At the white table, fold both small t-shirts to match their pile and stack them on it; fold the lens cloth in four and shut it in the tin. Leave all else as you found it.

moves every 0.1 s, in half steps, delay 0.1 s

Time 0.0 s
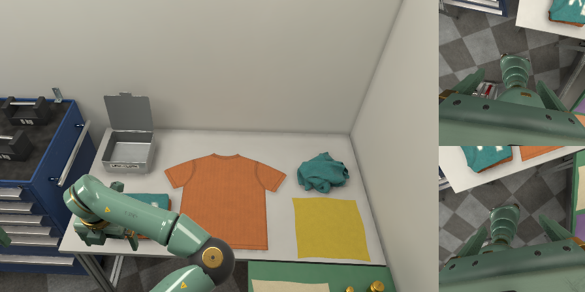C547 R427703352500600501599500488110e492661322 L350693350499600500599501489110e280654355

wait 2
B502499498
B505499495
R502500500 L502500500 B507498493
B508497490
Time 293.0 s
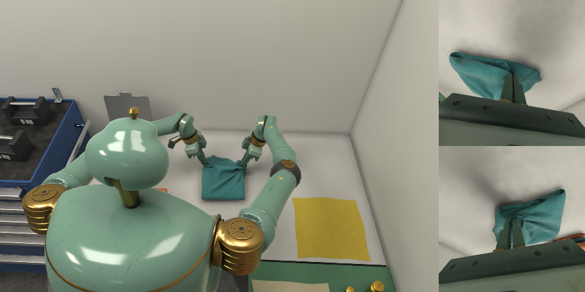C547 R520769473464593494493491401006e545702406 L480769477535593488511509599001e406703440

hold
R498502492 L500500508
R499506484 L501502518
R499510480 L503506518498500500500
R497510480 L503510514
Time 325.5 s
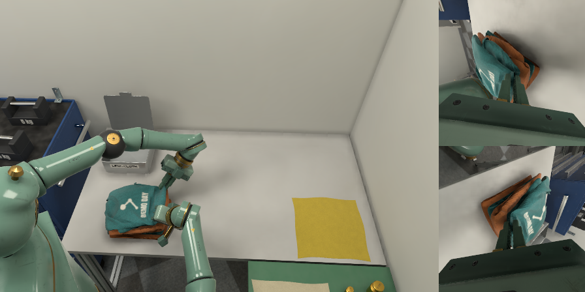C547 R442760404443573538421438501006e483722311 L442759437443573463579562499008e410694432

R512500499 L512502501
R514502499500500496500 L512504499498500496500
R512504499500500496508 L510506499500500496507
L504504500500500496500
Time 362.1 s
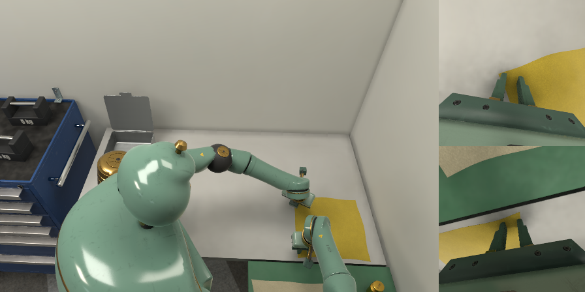C547 R570783384501599514400500507023e563704309 L574781437523590536585500447021e495704426

L500506502
hold
R500504500
hold
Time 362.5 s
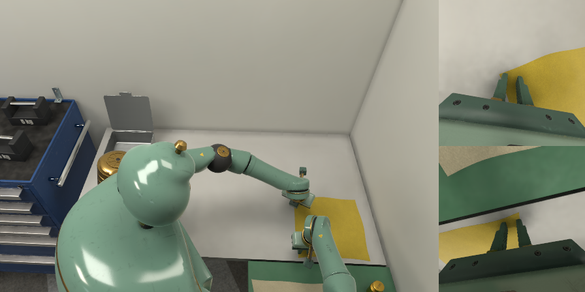C547 R570783384501599514400500506020e563704309 L574781437523590536585500447019e495704426

hold
R500506500
R500506500500500500496 L500506500498500502497
hold
R500504498 L500506500500500500500
hold
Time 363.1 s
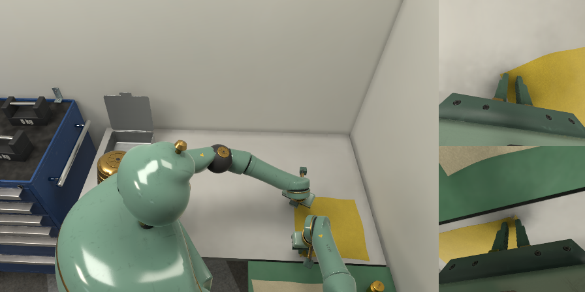C547 R570783384501599514400500506016e563704309 L574781437522591536585500447016e495704425

R500506500500500500497 L500506500500500500497
hold
hold
hold
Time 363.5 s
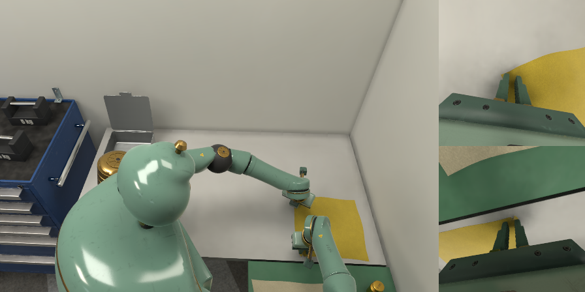C547 R570783384501599514400500506013e563704309 L574781437523590536585500447013e495704425

hold
R500504498
hold
R500506500
hold
L500504500
L500506500
hold
hold
hold
hold
hold
hold
hold
hold
R500504498
R500506498
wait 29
R500506500498500500497 L500508500500500500497
R500506500498500500497 L500506500500500500506
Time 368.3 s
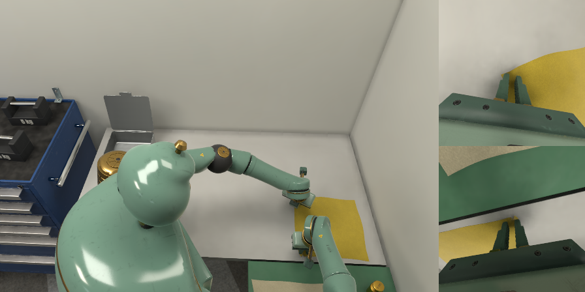C547 R570783384501599514400501506011e563704309 L574781437523590536585500447012e495704425

R502506498500500500497
hold
L500508500498498502497
L500506500
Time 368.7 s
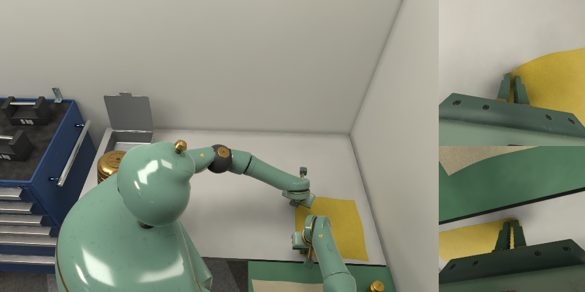C547 R570783384501599514400501506008e563704309 L574781437522591536585500448004e495704424

R502506498500500502497 L500506500500500500500
R502506498498500502504
L500506500500500500495
R502508498500500500495
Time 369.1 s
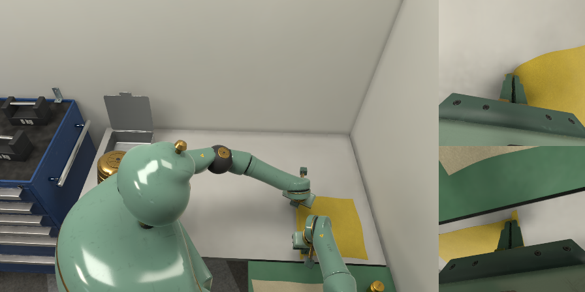C547 R570783384501599514400500506002e563704309 L574781436522590536585500448002e495704424

L500506500
R500506498
hold
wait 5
R500502498498502500514
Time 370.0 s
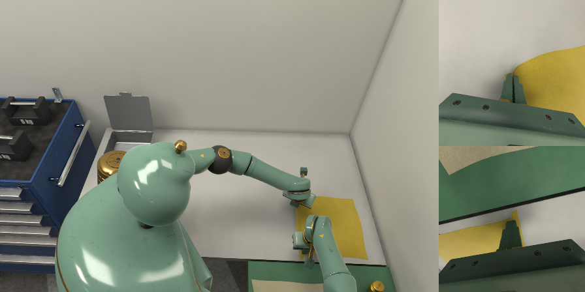C547 R570783384501599514400500506000e563704309 L574781436522590536585500448002e495704424

R502496498498502500522
R506492500492500500500
R510490503486500499514
R512496503488500501500
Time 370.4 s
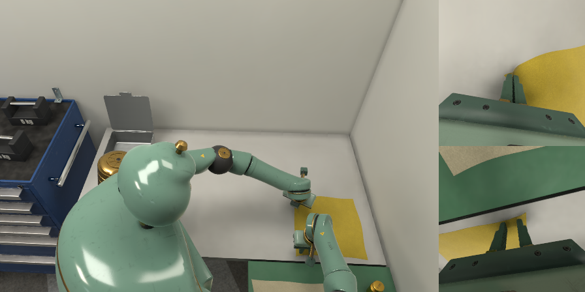C547 R572782384501600509400500506036e562702312 L574781436522590536585500448002e495704424

R510500501
R506504498
R502506500
hold
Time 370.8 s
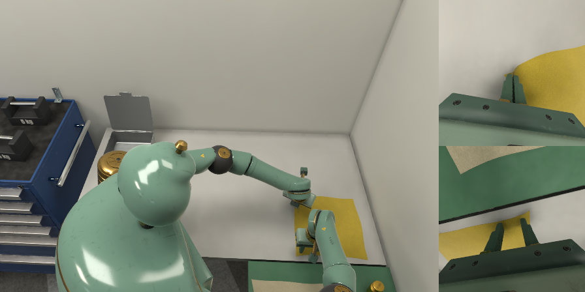C547 R573783384500600507400500506036e562702314 L574781436522590536585500448002e495704424

hold
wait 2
R500502500
R500504500
R500506502
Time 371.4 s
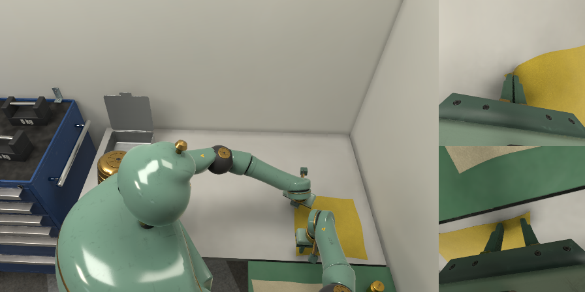C547 R573783384500600507400500506036e561702314 L574781436522590536585500448002e495704424

R500508502
R500508500
hold
hold
R500508500500500500500
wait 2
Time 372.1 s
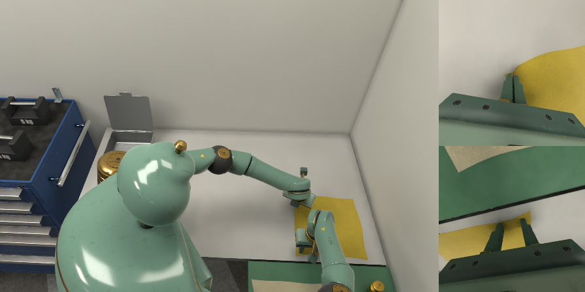C547 R573783385501600506400500507036e561702314 L574781436523590536585500448002e495704424

R500508500500500500496
hold
hold
hold
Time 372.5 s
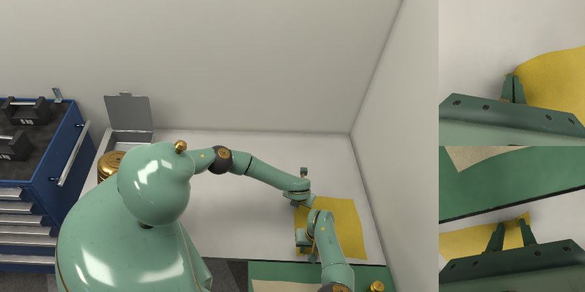C547 R573783385501600506400501507032e561702315 L574781436523590536585500448002e495704424

R498506500500500500496
hold
R500508498
hold
R500506498500500500496
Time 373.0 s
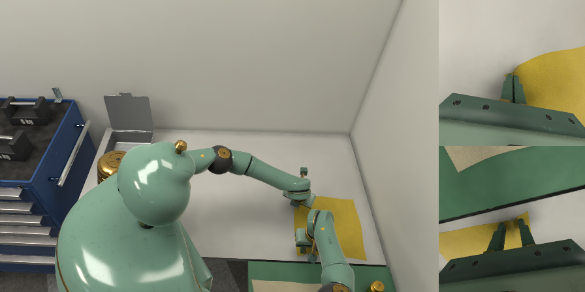C547 R573783385501600506400501507028e561702314 L574781436523590536585500448002e495704424

hold
R500508500
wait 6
R500506498
hold
R500508498
R500508498500500500495
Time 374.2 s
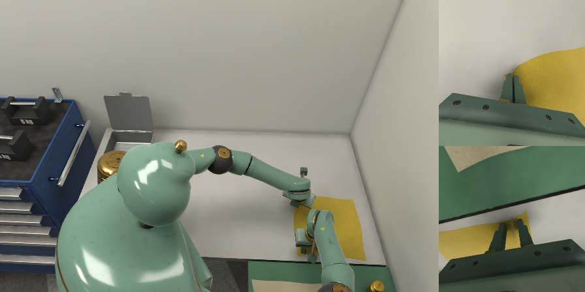C547 R573783385501600507400501507024e561702314 L574781436523590536585500448002e495704424

hold
hold
hold
R500508498500500500496
hold
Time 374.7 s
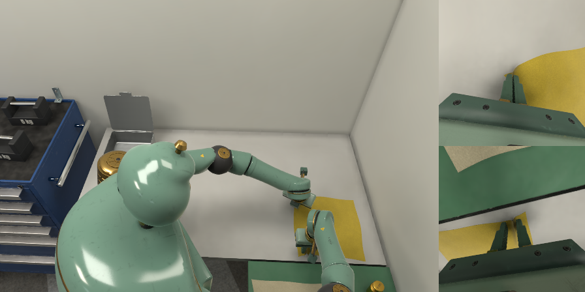C547 R573783385501600507400501507015e561702314 L574781436523590536585500448002e495704424

hold
hold
R500506498500500500496
hold
R500508500
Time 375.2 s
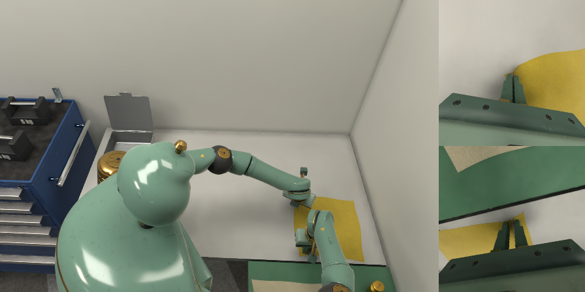C547 R573783385501600507400501507011e561702314 L574781436522590536585500448002e495704424

hold
R500508498500500500497
hold
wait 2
R500508498498500502497
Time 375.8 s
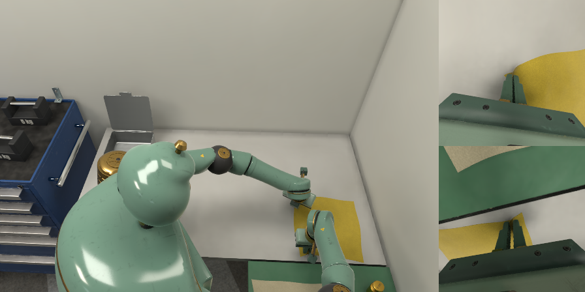C547 R573783385501600507400501507007e561702314 L574781436523590536585500448002e495704424

hold
R500506498500500500505
hold
R500508500500500500495
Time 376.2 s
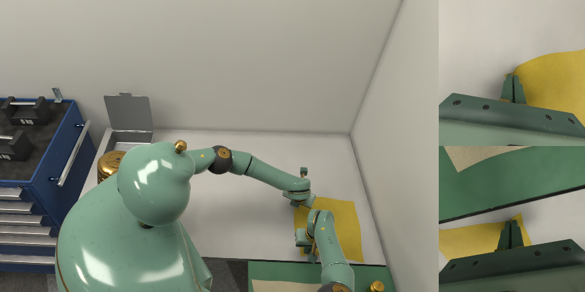C547 R573783385501600507400500507004e561702314 L574781436523590536585500448002e495704424

hold
R500508498
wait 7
R500502498 L500500500
R500496498 L500494500
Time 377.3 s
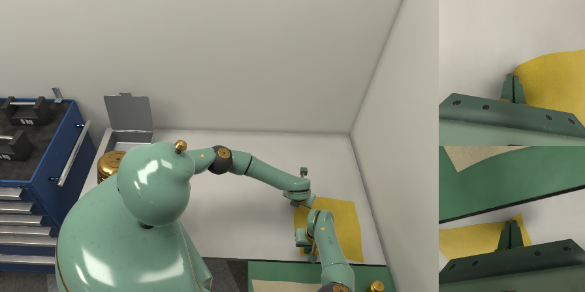C547 R573783385501600506400500507002e561702314 L574781436522590536585500448002e495704424

R500486500 L498484502
R498476500 L496474502
R496468502 L496468502
R494466502 L498466502
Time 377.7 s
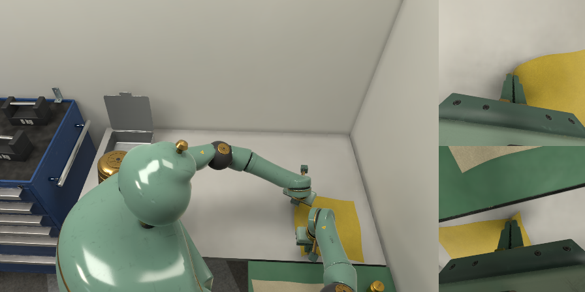C547 R573779385501600507400500507002e562700314 L574776437522590536585500448002e495701428

R494460502 L496462502
R494456502 L494456504
R490450501 L492448504
R488446503 L488444503
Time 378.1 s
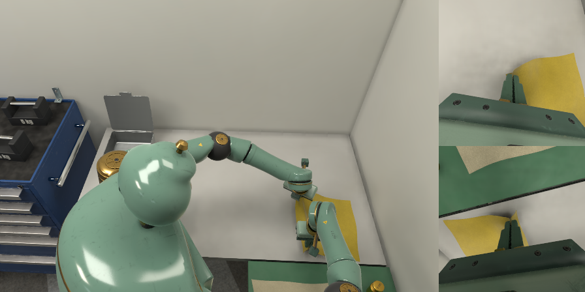C547 R571770385501600507400500507002e564694312 L573766437522591536585500448002e494694433

R486444505 L486444505
R482444505 L484444507
R480446505 L482444507
R478448505 L480446507
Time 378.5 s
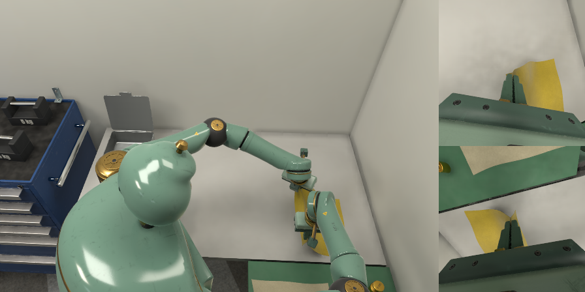C547 R568758387501600507400500507002e565687312 L569754439522591536585500448002e491685439

R476448505 L476448507
R472448506 L472448506
R467450508 L467450508
R463454508 L465452510
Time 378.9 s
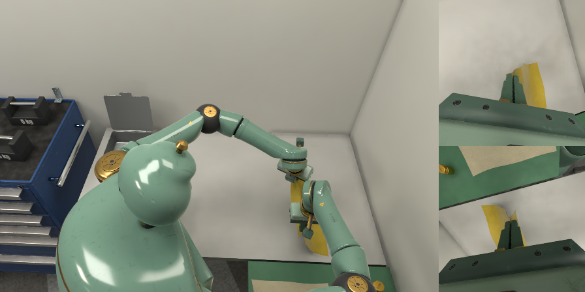C547 R562746388501600507400500507002e565681313 L563743440522591536585500448002e486676445

R461458508 L463456510
R457458507 L459458508500500500500
R455462507 L455460509
R453464509 L455462509e460478530
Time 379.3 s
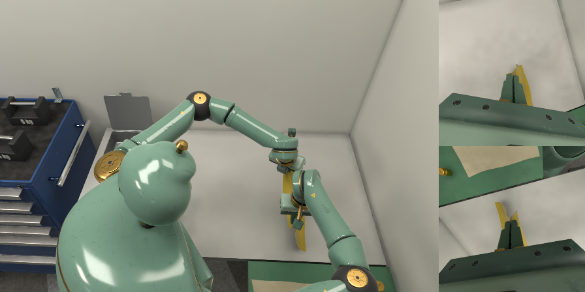C547 R553738390501600507400500507002e564675315 L555734442523590536585500448002e478669451

R451468509 L453466509
R451470509498500500500 L451470511
R449474509 L449474511
R445478509 L447478511
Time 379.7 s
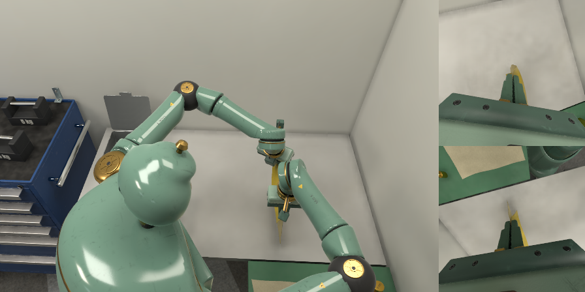C547 R542731392501600506400500507002e562672319 L544728444523591536585500448002e469664457

R445480509 L445480509
R445482509 L445480509
R443484509 L443484511
R443486509 L443486511
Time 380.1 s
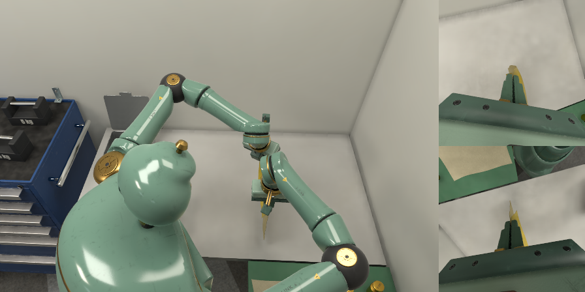C547 R531727394501600506400500507002e559669324 L532724446522591536585500448002e459661462

R443488509 L443486509
R444488507 L443488509
R444490507 L443490511
R441494509 L443494511
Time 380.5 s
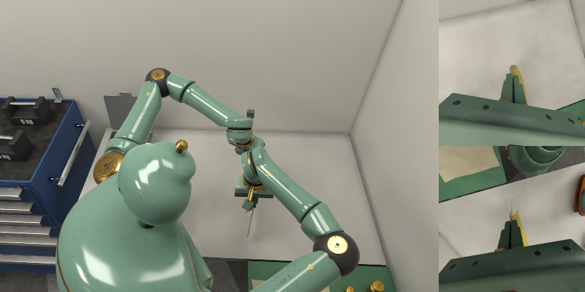C547 R518725396501600507400500507002e555668331 L520722448522591536585500448002e447660466

R441496509 L443494511
R444496507 L443496509
R449496507 L447496507
R454498505 L453496507
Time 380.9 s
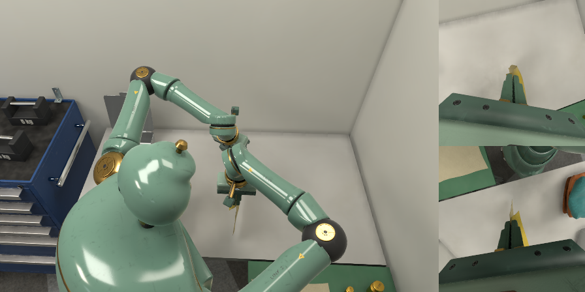C547 R506724398500600506400500507002e550667338 L508721450522591536585500448002e435661469

R460498506500500500500 L459496508
R464498504 L464498506
R470498504e483506521 L470498504
R474500502e487510517 L474500504
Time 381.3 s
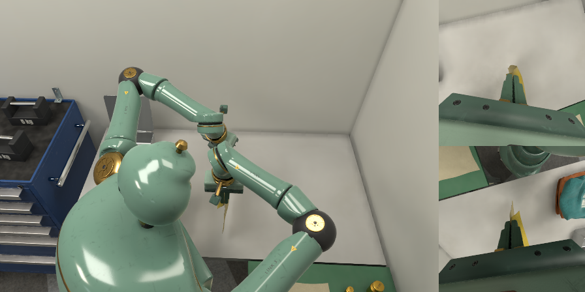C547 R498724400501600506400500507002e546668342 L500720451522591535585500448002e427662469

R480500501 L480500503
R486500501 L486498501
R492498500 L492498502
hold
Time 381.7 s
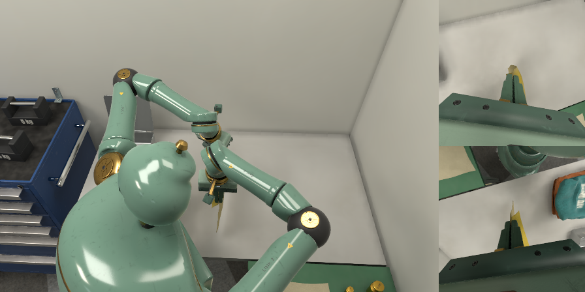C547 R495724400500600506400500507002e545669344 L497720452522591535585500448002e423663470

hold
hold
hold
hold
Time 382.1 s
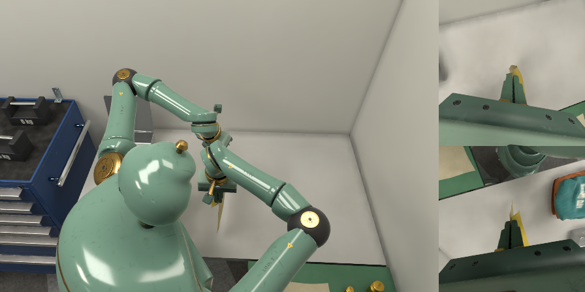C547 R495724400500600507400500507002e545669344 L497721452522591535585500448002e423663470

hold
hold
R500504498 L500504498502500500500
R500510498500500498500 L498510496
R500516498 L498518496502500498500
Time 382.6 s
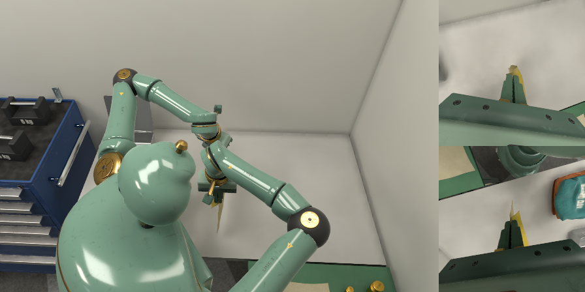C547 R495725400501600507400500507002e545669344 L497722452522591536585501448002e424663470

R502522498 L502524496
R510528499 L508528496
R518530497 L516532497
R524528497 L524530495
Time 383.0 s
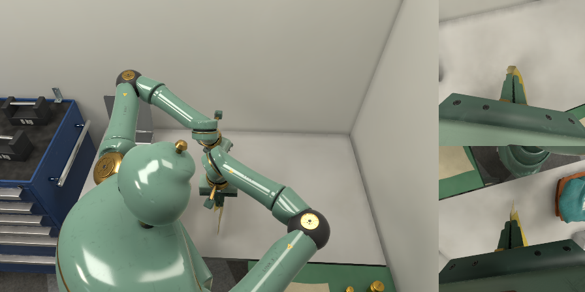C547 R497731400501600506400501507002e546672344 L498728451522590537585500448002e427665470

R528526498 L530526496
R530526496 L530524496
R530526496 L528524498
R530524498 L528526498
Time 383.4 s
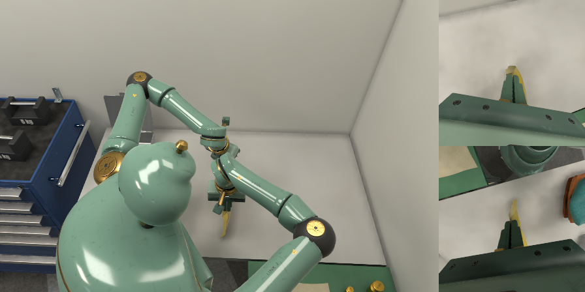C547 R504737399501600506400501507002e550676340 L505734451522590537585500448002e435667470

R530524498 L530526496
R530524498 L530524496
R530524498 L530524498
R530524498 L530524498
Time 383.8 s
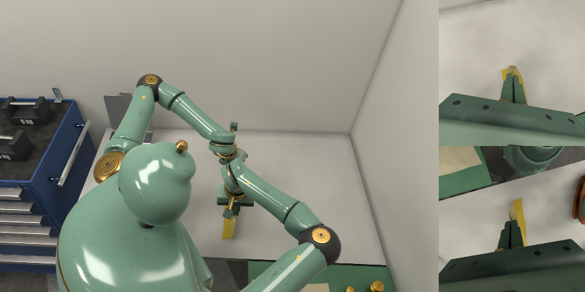C547 R510742399501600506400501507002e552679337 L512739450522590537585500448002e443669469

R530524498 L530524498
R530524498 L530524498
R530524498 L530524496
R530524498 L528524496
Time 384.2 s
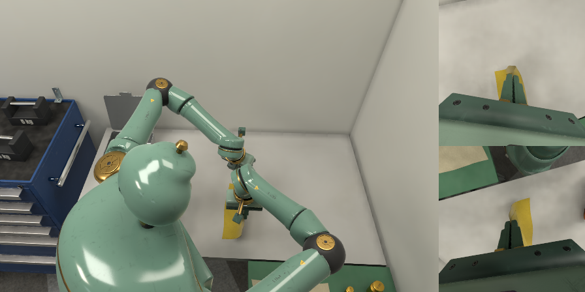C547 R517748398501600506400501507002e554682334 L519745450522590537585501448002e450672468

R530524498 L530524498
R530522498 L530524498
R530524498 L528524498
R528526498 L528524498
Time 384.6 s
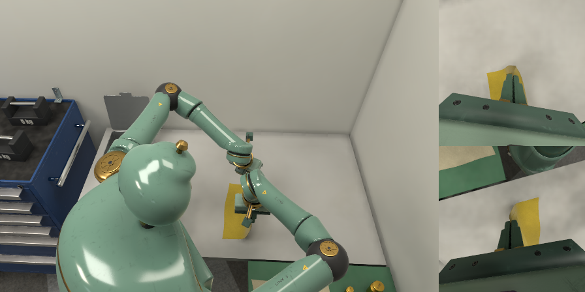C547 R524753398501600506400501507002e556685332 L525751450522590537585500448002e457676466

R526526498 L526526498
R522524499 L522524497
R518520499 L518522497
R514516499 L512516499
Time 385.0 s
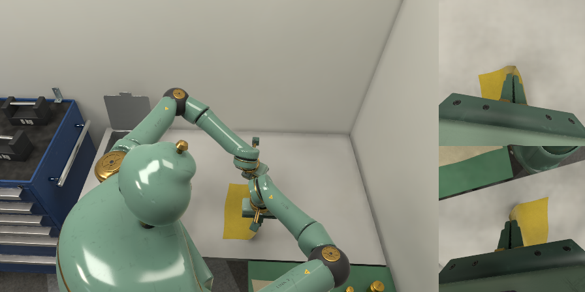C547 R529759398501600506400501507002e557688330 L531756449522590537585500448002e462679464

R508510498 L508510498
R504504500
hold
R498500498
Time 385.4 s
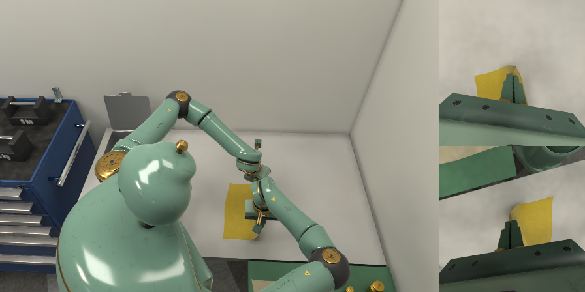C547 R531760398502600506400501507002e557688329 L532758449522590537585500448002e463680463

hold
hold
R494500502500500502500 L494500502
R488500501 L490502501
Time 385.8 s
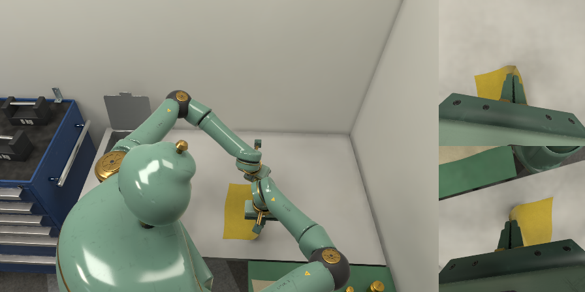C547 R530761398501600506400501507002e557689330 L531758449522590537585500448002e462680464

R480504503 L484504503498500500500
R476506503 L478508503
R472510504 L472512504
R468514504502498500500 L470514506
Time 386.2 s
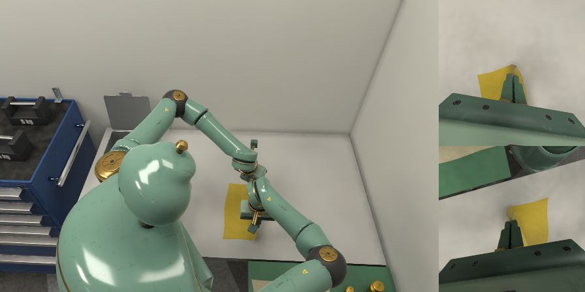C547 R525762399501600506400500507002e556690332 L527759450523590536585500448002e459681465

R468516506 L470518506
R470518506 L472520504
R474522504 L474522504
R476524505 L476522505
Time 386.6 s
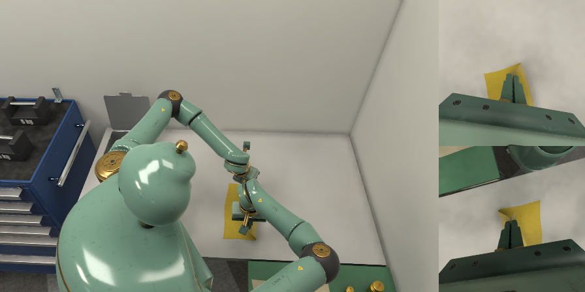C547 R519766400501600507400500506002e553693335 L521764451522590536585500448002e454683467

R474524504 L476524505
R476524505 L476526505
R478526505 L478526503
R480528503 L480526503
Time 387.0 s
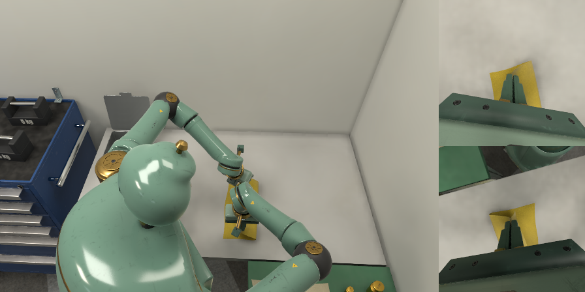C547 R514772401501600507400500506002e550697338 L516770453522590536585500448002e451686468

R480528503 L482528503
R482530503 L484530503
R488528503 L486528501
R490524501 L490526501
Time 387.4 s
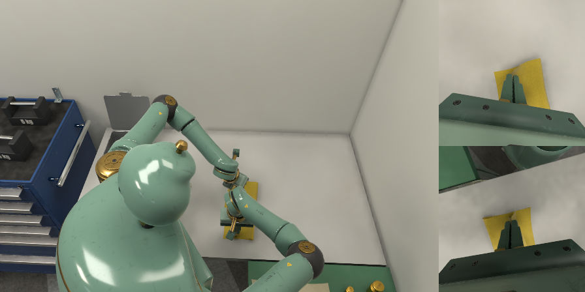C547 R510779402501600507400500506002e547702340 L513776453522590536585500448002e450690468

R492518500 L494518502
R496512500 L496512500
R500506500 L498506500
R500502500
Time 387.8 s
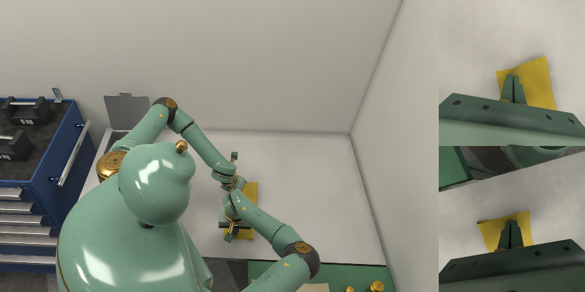C547 R509782402501600507400500506002e546704340 L512779454522590536585500448002e449691468

hold
hold
R494502500 L494502500
R492504500500500500514 L490504499500500500515
R492504500500500500508 L488504501500502500507
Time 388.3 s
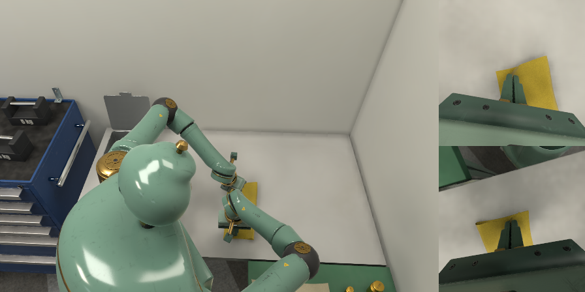C547 R508782402500600507400500506010e546704341 L511780454522590536585500448016e449692468

R492502502500500500507 L490502501
R490500501 L492500500500500500508
R490500499500500500511 L492500500500498500516
R490500499 L492500500
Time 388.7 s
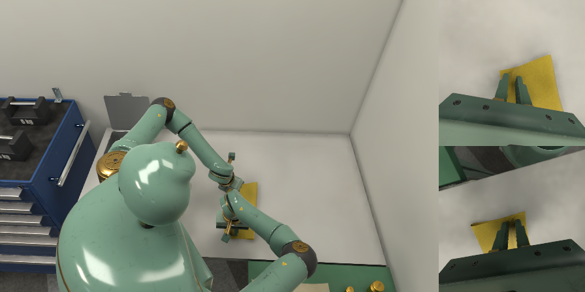C547 R507783402500600507400500506016e545705341 L509780454523590536585500448023e447692469

R492498502 L492498500500500500500
hold
R498496500 L498496500
R498490498 L500490500
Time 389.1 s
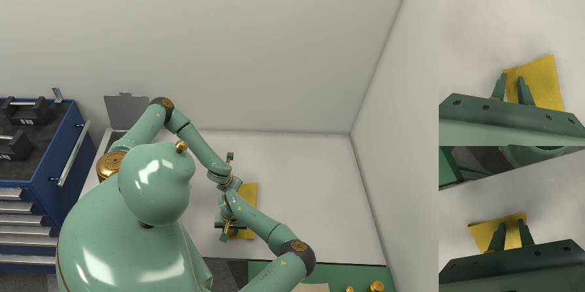C547 R505783403500600507400500506027e544705342 L508780454523590536585500448023e446692469

R500482498 L500484500
R500472500 L500476500
R500466498 L500470500
R502458496 L500466500498494502500
